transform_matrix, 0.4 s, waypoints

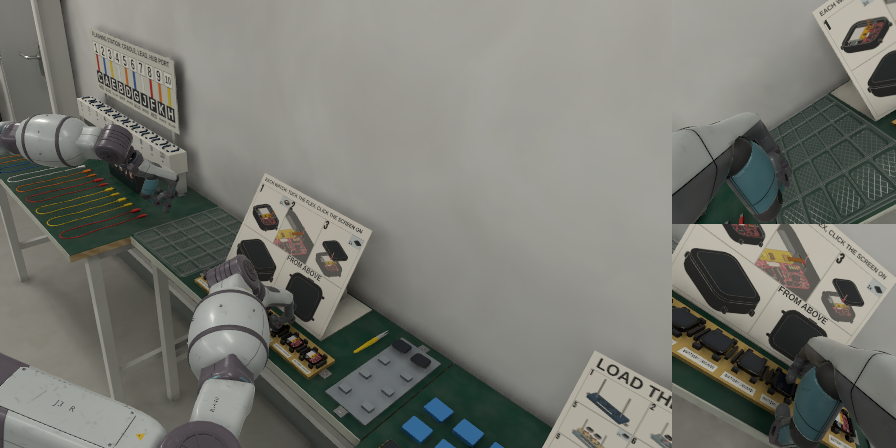R 753 -123 18, 2 -2 -100, 98 18 2, 21, tips 24 29 133, 26 85 132, 8 55 93. L 666 431 118, 0 0 -100, -98 -21 0, 0, tips 30 -54 100, 26 -60 154, 8 -54 93. Base. Camera 302 -979 868, 51 71 -49, 83 -55 8
right matrix: -0.184 0.983 0.024 0.753 0.983 0.184 -0.016 -0.123 -0.020 0.021 -1.000 0.018; gripper: 0.021; thumb: 0.024 0.029 0.133; index: 0.026 0.085 0.132; middle: 0.008 0.055 0.093
left matrix: 0.206 -0.979 0.002 0.666 -0.979 -0.206 -0.003 0.431 0.003 -0.001 -1.000 0.118; gripper: 0.000; thumb: 0.030 -0.054 0.100; index: 0.026 -0.060 0.154; middle: 0.008 -0.054 0.093
base: 0.000 0.000 0.000

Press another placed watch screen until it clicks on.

right matrix: -0.189 0.982 -0.003 0.752 0.982 0.188 -0.031 -0.123 -0.029 -0.009 -1.000 0.014; gripper: 0.024; index: 0.024 0.093 0.141; middle: 0.008 0.055 0.092
left matrix: 0.204 -0.979 0.002 0.668 -0.979 -0.204 -0.003 0.431 0.004 -0.001 -1.000 0.117; thumb: 0.030 -0.055 0.100; index: 0.026 -0.059 0.154
